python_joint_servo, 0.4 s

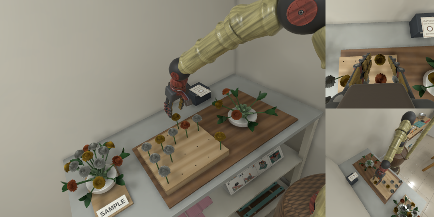R joints -34 11 21 93 -14 31 27, 611 349 176, 41 12 -90, 30 -96 0, 55. Torso joints 117. Base. Camera -161 455 761, 81 -5 -59, -21 -96 -20
arm.servo_j([-0.591, 0.189, 0.370, 1.628, -0.248, 0.537, 0.478])
arm.gripper.move(0.055)
torso.move(0.117)
base.move(0.000, 0.000, 0.000)

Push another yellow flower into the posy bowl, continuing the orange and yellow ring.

arm.servo_j([-0.590, 0.214, 0.400, 1.632, -0.273, 0.480, 0.506])
